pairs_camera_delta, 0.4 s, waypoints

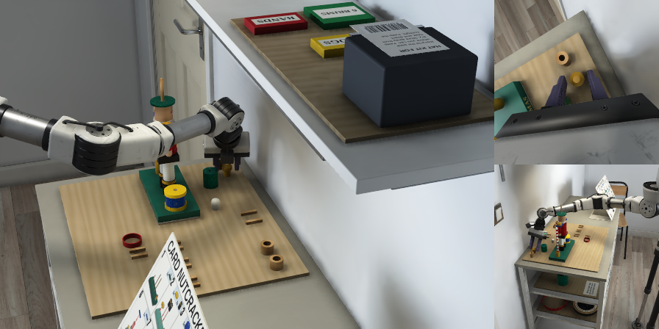R -52 2 2091, -2 52 85, 100 -3 4, 40. Base. Camera 1044, -1 -88 -48

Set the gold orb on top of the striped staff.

position x=-1 y=+1 z=+0 grip=-17 | base forward=+0 left=+0 turn_left=+0.0
